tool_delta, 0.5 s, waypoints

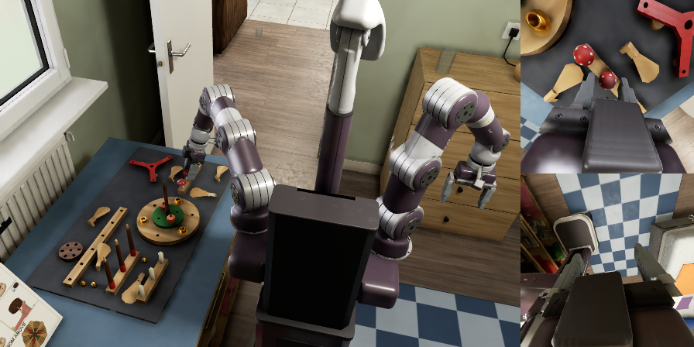R 633 854 922, 0 100 0, 98 0 -21, 94. L -218 1106 1294, -27 96 -11, -37 1 93, 44. Base. Camera 1166, 3 65 76, 100 -5 0

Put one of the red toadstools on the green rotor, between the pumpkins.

R500500500500500500500 L499500503500500500460 B500500500
